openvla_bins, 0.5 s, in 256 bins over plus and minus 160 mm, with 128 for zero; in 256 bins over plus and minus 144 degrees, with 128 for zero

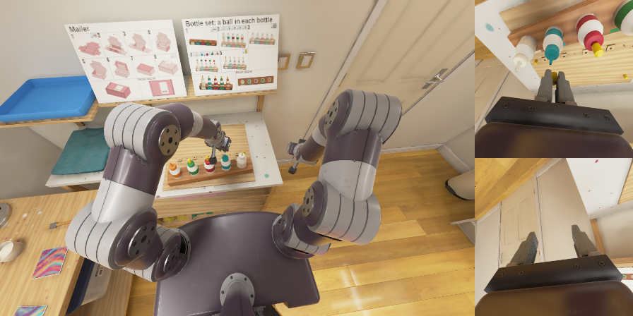R 286 -49 762, 21 -17 96, -96 -24 16, 68. L -68 -44 745, 11 22 97, -95 -26 17, 13. Base. Camera 807, 0 -55 -84

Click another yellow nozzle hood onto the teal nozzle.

128 128 128 128 128 128 184 131 139 126 128 128 129 18 128 128 128
